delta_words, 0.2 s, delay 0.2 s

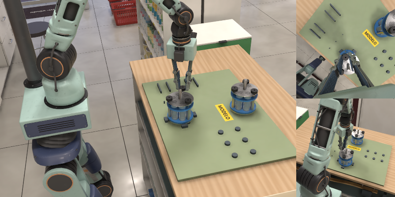R 85 689 1094, 2 100 6, 95 0 -31, 23. Base. Camera 832, -4 56 83, 100 7 0

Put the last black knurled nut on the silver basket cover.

R down 11 near 1 close 10 B500500500
